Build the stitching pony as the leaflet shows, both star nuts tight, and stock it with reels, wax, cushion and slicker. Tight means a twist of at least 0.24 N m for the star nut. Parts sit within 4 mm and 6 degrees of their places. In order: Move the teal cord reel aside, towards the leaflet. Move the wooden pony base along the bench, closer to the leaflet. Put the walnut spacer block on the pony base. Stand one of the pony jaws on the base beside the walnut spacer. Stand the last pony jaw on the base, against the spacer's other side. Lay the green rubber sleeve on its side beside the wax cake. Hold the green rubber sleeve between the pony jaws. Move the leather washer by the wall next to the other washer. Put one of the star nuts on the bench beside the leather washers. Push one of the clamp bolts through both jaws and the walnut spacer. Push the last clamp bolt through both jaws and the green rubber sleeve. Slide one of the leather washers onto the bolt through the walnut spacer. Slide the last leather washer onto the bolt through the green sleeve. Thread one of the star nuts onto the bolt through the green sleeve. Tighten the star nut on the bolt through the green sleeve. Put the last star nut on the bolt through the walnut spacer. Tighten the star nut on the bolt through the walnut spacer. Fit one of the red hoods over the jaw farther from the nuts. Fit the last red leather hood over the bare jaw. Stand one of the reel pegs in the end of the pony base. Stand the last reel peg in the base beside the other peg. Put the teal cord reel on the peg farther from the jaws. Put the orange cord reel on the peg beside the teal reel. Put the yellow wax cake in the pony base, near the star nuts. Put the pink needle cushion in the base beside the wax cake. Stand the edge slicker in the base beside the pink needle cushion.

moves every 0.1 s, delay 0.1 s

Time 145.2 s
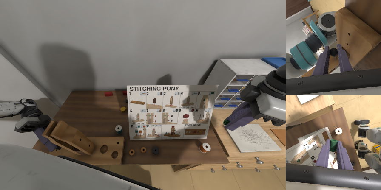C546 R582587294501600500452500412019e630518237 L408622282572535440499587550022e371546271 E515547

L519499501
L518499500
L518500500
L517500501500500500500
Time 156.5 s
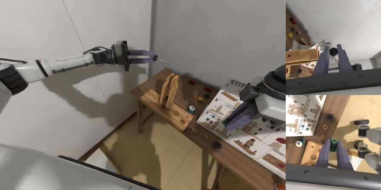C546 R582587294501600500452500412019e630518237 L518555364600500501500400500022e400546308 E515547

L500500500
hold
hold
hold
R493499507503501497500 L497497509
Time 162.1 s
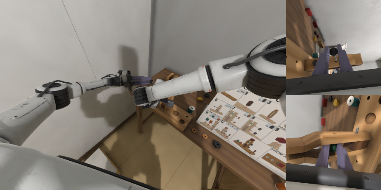C546 R541602352557554562462584461019e560524288 L516601376600500503500400500022e422568312 E515547

L505500494
L505500496
L503500497
hold
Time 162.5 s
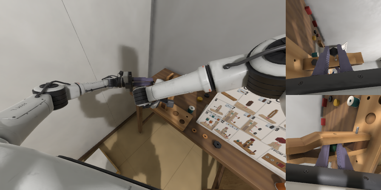C546 R541602352557554562462584461019e560524288 L518601374600500503500400500022e420568311 E515547

hold
hold
L502500498
L505500495
L509500492
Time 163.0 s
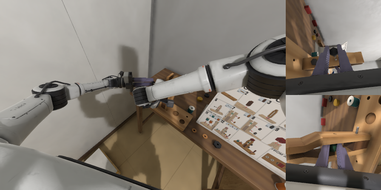C546 R541602352557554562462584461019e560524288 L519601373600500503500400500022e420568311 E515547

L512500489
L513500487
L513500487
L514500487
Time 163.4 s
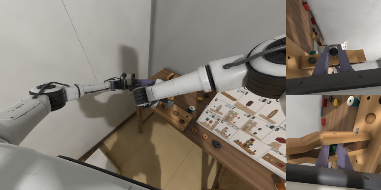C546 R541602352557554562462584461019e560524288 L524601368600500503500400500022e418568310 E515547

L514500487
L513500487
L512500488501500501500
L509500491
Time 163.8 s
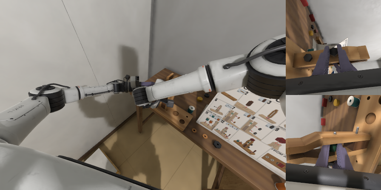C546 R541602352557554562462584461019e560524288 L530601362600500503500400499022e417569310 E515547

L506500494
L503500497
hold
hold
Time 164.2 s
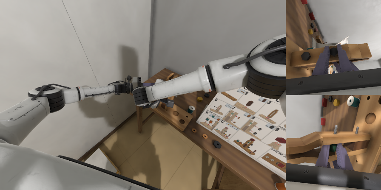C546 R541602352557554562462584461019e560524288 L533601360600501503501400499022e417569309 E515547

R500500500500500500510 L500500500500500500515
R500500500500500500507
hold
hold
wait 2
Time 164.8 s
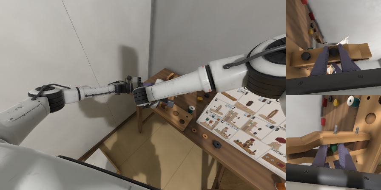C546 R541602352557554562462584461026e560524288 L533601360600501503501400499037e417569309 E515547

R498498498 L497500500
R495495494 L492500500
R489489488 L484505501497501502500
R482483481 L478513505493501506500
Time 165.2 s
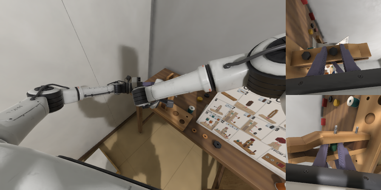C546 R540601351557554562462584461026e560523288 L531601360600501503501400499037e415569309 E515547

R485487473498501503500 L481525510487501512500
R495500465493502508500 L491538515481501518500
R509513464490503513500 L502540514480500519500
R521525468487504516500 L507532508483499516500e529483515
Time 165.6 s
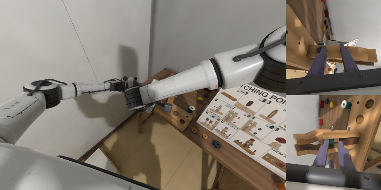C546 R534597339554560559457580458026e562519287 L524612364598518500518403518037e417564312 E515547

R527532471486504517500 L508524502487499512500e529477514
R532536471484505519500 L507513499494499507500e519480509
R535539470482505520500 L507504495499499503500e505492504
R537539470481506521500
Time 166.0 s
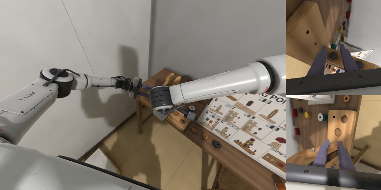C546 R545610326539583541436556447026e586522283 L527622365594535496534413536037e429556317 E515547

R539536472481506520500 L501500498
R543530477482505519500
R546525483485505516500
R542522490489504512500
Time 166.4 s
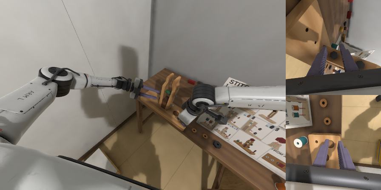C546 R563625314513598513420518442026e613531268 L528623364593536496535413536037e428555318 E515547

R534520496492502507500
R519516499496501503500e504506495
R506512500
R501507500
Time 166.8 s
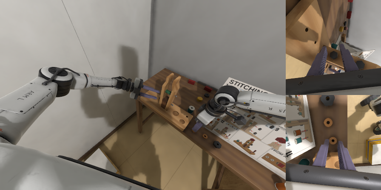C546 R577634311500600500417500445026e622537258 L528623364593536496535413536037e428556317 E515547

hold
hold
hold
R499499500500500500515
hold
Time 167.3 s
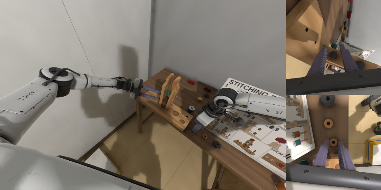C546 R577636311500600500417500445026e622538259 L528623364593536496535413536037e428556318 E515547

R500500501
hold
R500500500
hold
R500503500 L501501499
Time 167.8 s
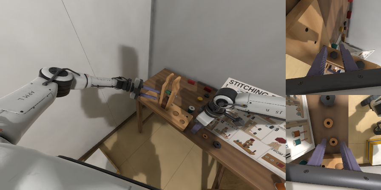C546 R577636311500600500417500445041e621538259 L528623364593536496535413536037e428556318 E515547

R500508501 L503501497
R499512501 L507501494500501500500
R499514500 L509500491
R500511499 L509500491
